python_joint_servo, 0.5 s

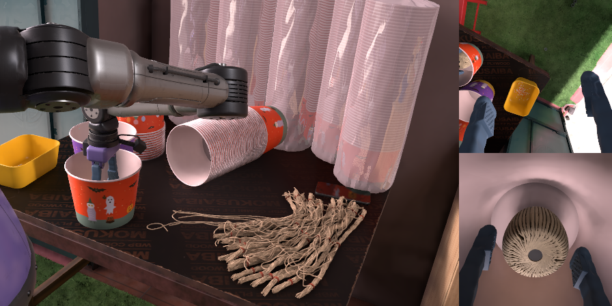R joints 56 64 -81 104 70 -73 -18, 425 -355 73, 0 0 -100, -87 50 0, 88. L joints 114 6 -88 80 -67 98 -104, 444 -29 447, 0 0 -100, 0 100 0, 100. Torso joints 154. Camera -610 -257 659, 84 -33 -42, -33 -94 8
right.servo_j([0.973, 1.109, -1.406, 1.820, 1.216, -1.278, -0.308])
right.gripper.move(0.088)
left.servo_j([1.986, 0.102, -1.542, 1.402, -1.172, 1.705, -1.807])
left.gripper.move(0.100)
torso.move(0.154)

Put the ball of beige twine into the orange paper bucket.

right.servo_j([1.113, 1.190, -1.288, 1.969, 1.359, -1.499, -0.288])
right.gripper.move(0.091)
